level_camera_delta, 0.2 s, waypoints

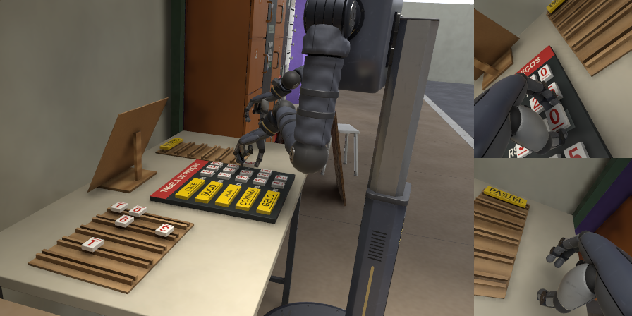R 93 365 1591, -20 97 -14, -85 -10 52, 43, tips 15 18 125, 24 75 126, 6 76 125, -10 40 66, -22 39 59. L 69 443 1282, 0 100 0, 96 0 -28, 34, tips 15 -22 124, 23 -71 126, 7 -71 125, -10 -43 56, -22 -42 51. Base. Camera 1344, 2 32 95, 100 -6 0

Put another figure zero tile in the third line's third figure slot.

R500500500500500500501t500500500i500499500m500500500r500500500l500500500 L500503500500500500485t501489498i499506499m500505498r500500500l500500500 B500500500
